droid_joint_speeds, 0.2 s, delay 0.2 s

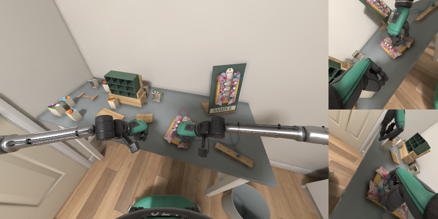R joints 80 58 -108 119 50 -29 14, 404 -93 21, 12 -1 -99, 46 89 5, 3, tips 17 34 106, 18 60 107, 6 44 71, -10 41 62, -21 40 57. L joints 68 64 -90 132 40 -52 44, 378 101 71, 0 0 -100, -80 60 1, 0, tips 9 -47 121, 21 -48 124, 6 -44 69, -10 -41 61, -21 -40 55. Torso joints 282. Base. Head 0 41. Camera 121 0 537, 69 0 -72, 0 -100 0

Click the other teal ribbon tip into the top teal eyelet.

[0.11, 0.00, -0.09, 0.03, 0.01, 0.01, 0.05, 0.92, -0.001, 0.007, -0.006, 0.000, 0.000, 0.000, 0.000, 0.000, 0.006, 0.000, 0.000, 0.006, 0.000, 0.000, 0.000, 0.00, 0.00, 0.00, 0.00, 0.00, 0.00, 0.00, 1.00, 0.000, 0.000, 0.000, 0.000, 0.000, 0.000, 0.000, 0.000, 0.000, 0.000, 0.000, 0.000, 0.000, 0.000, 0.000, 0.001, 0.000, 0.000, 0.00, 0.00, 0.00]
